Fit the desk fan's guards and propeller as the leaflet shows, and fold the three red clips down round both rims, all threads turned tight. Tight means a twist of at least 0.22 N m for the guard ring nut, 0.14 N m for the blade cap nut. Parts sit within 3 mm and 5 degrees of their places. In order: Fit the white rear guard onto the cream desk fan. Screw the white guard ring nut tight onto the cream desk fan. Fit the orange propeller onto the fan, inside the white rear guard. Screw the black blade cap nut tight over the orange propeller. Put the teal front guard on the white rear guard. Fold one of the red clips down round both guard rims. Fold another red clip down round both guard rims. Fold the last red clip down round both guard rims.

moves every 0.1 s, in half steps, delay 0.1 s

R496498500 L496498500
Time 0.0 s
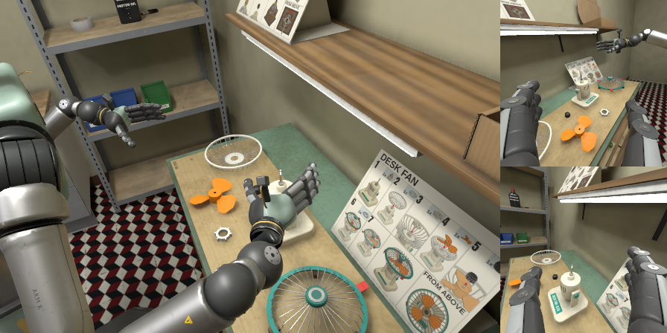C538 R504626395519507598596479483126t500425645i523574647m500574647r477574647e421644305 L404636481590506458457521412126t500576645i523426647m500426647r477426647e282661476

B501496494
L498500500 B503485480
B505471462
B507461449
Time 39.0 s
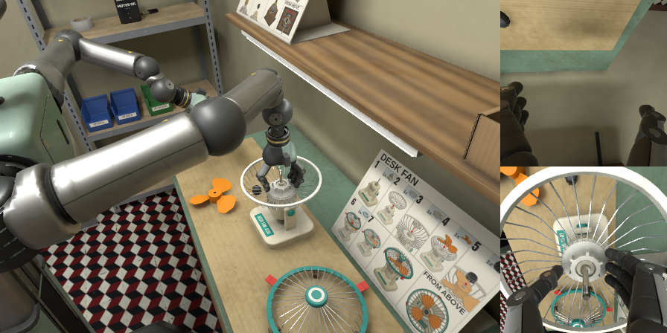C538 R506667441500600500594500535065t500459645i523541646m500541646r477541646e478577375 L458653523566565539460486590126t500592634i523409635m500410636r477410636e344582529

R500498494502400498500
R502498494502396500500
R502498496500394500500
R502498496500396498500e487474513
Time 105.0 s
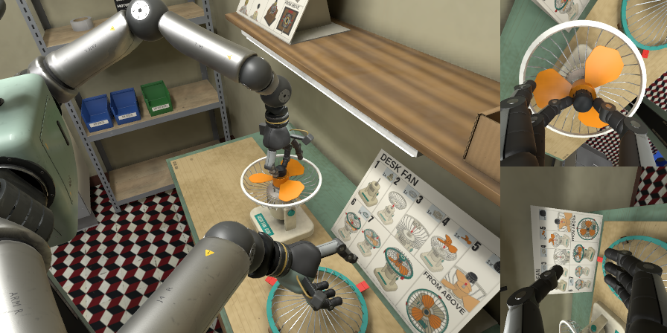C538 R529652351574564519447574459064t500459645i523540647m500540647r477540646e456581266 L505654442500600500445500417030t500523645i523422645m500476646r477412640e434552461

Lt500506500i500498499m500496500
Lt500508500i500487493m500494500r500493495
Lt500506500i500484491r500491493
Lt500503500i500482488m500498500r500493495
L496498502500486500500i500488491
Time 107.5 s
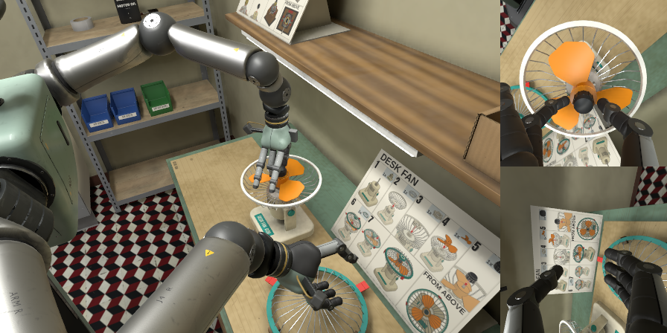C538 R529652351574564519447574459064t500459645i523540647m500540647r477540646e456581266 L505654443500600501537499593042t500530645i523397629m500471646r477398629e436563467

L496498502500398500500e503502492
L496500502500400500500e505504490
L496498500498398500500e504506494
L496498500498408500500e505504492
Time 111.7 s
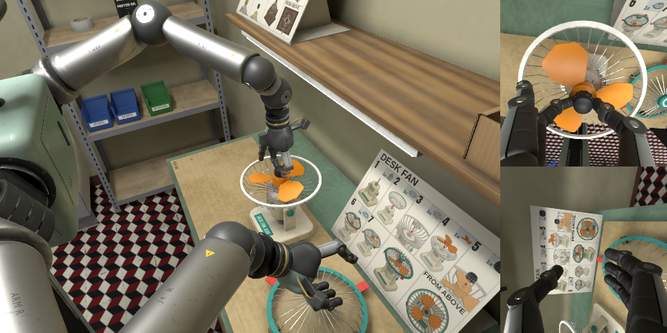C538 R529652351574564519447574459064t500459645i523540647m500540647r477540646e456581266 L506655442500600500540500409024t500521644i523416643m500479645r477420644e435555463

L494496506500542498500
L496496506500522498500
hold
hold
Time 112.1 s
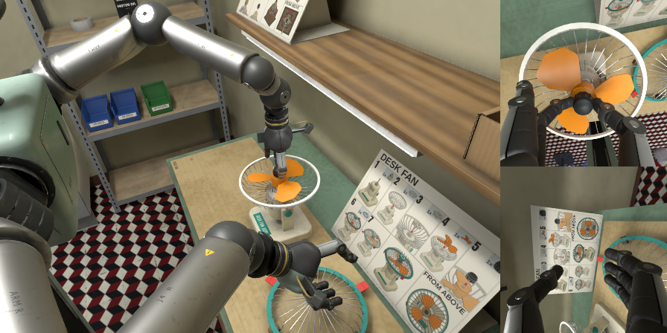C538 R529652351574564519447574459064t500459645i523540647m500540647r477540646e456581266 L505655442500600500512500401024t500521644i523416643m500479645r477420644e435555463

Rr500501500
Rt500495501i500509501m500505501r500509501
Rt500483503i500526500m500516502r500526500
Rt500473502i500542495m500526501r500542495
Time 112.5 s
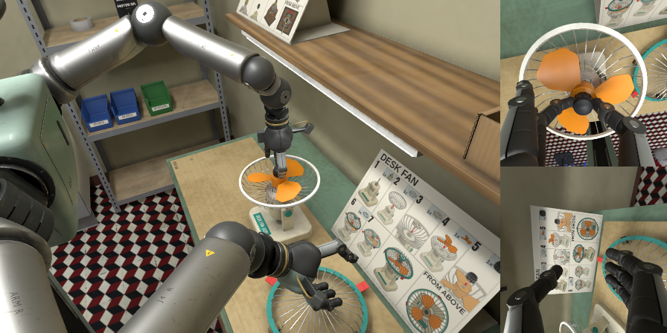C538 R529652351574564519447574459069t500456646i523545648m500543648r477545647e456581266 L505655442500600501512501401024t500521644i523416643m500479645r477420644e435555463

Rt500471499i500545487m500527499r500545487
Ri500533485m500519497r500533486
Rt500489497m500509498r500520488
Ri500511492r500512491
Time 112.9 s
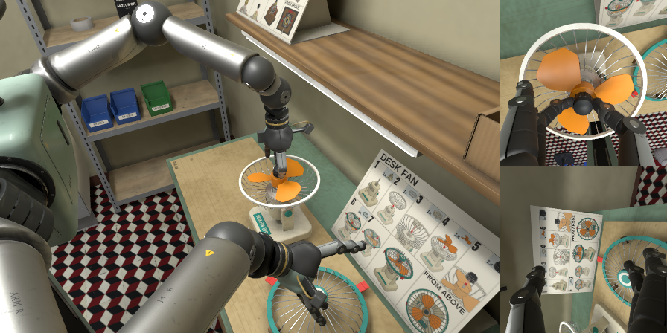C538 R529652351574564519447574459124t500429647i523591638m500571648r477591638e456581266 L505655442500600500512501401024t500521644i523416643m500479645r477420644e435555463

hold
R496498504498498500500t500500499i500505496m500498500 Lt500475489i500496498m500536482
R487508517486486497500t500504500m500495500 Lt500491497i500499499m500513496
R478520530470470494500t500508500m500492500 Lt500501500i500501500m500500501
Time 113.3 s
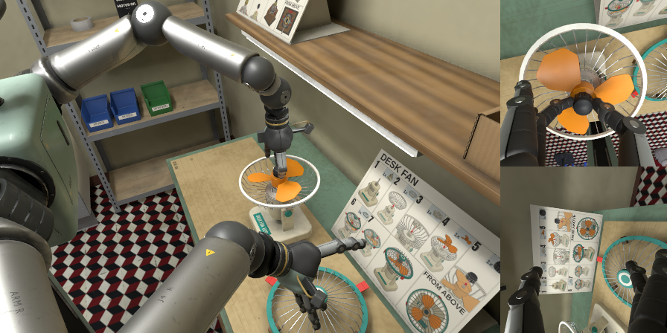C538 R529652351574564519447574458126t500425645i523602630m500573647r477602629e456581266 L505655442500600500512500401024t500521644i523415643m500479646r477420644e435555463

R475536536453454491500t500510500m500490500e528512522 L496496504498500500500i500501501m500499500
R475546534441440488500t500510500m500490500
R478554530435434487500t500508499m500490499 Lt500499499m500499499
R480554529433430485500t500507499m500490499e526518522 L496494502t500502500i500497499m500497500r500496498
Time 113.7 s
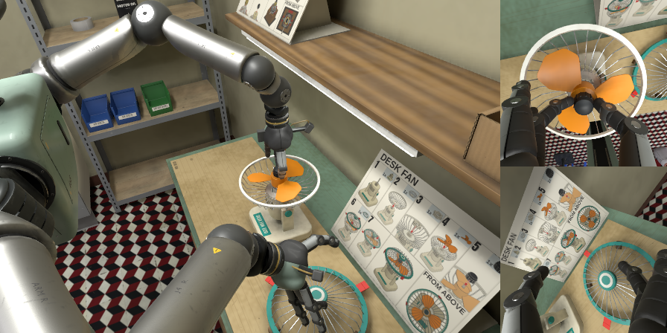C538 R524661359571567522477552418105t500437646i523603629m500560647r477603629e461583270 L505655442500600500512500401029t500524645i523415643m500477646r477420644e435555464

R480556525437430485500t500506500m500489500 L496474502t500506499i500492495m500494500r500490494
R482556521443434486500t500506500m500489500 L494450506500496498500t500507500i500488492r500487492
R487550515455448487500t500507500m500489500 L482442521502476494500t500505500i500492494r500487492
R491540509471464490500t500508500m500495500 L467450544505454488500t500502500i500490492r500488491
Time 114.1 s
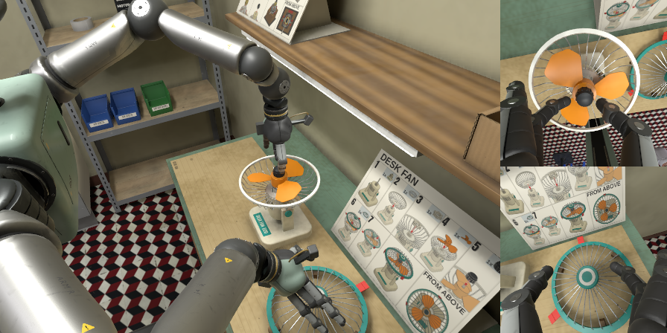C538 R521674364566571526527510404085t500444645i523603629m500547647r477603629e466586275 L505648443501600500515500401039t500529645i523407637m500472646r477409639e433552464

R494520506484480495500t500509500m500495500 L453464569505434482500r500491493
R496504504t500509500 L442478586504418476500i500494495r500494495
Rt500509500 L439490590500410472500i500497497
Rt500505500i500498502m500487499r500498502 L446496584496408470500i500498498r500499499
